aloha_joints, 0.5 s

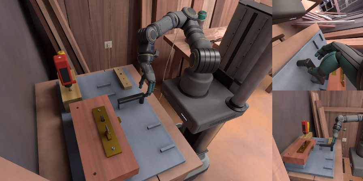R joints 111 75 106 139 -40 59 -75, 327 -10 933, 29 0 -96, -1 100 0, 37, tips 13 14 104, 18 64 105, 3 64 105. Torso joints 511. Base. Camera 590 432 1420, -33 -64 -69, -92 40 7
[1.938, 1.312, 1.852, 2.428, -0.694, 1.032, -1.302, 0.46, 0.013, 0.014, 0.104, 0.018, 0.064, 0.105, 0.003, 0.064, 0.105, 0.511, 0.000, 0.000, 0.000]

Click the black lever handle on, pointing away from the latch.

[1.904, 1.313, 1.755, 2.427, -0.750, 0.980, -1.332, 0.46, 0.013, 0.014, 0.104, 0.018, 0.064, 0.105, 0.003, 0.064, 0.105, 0.511, 0.000, 0.000, 0.000]
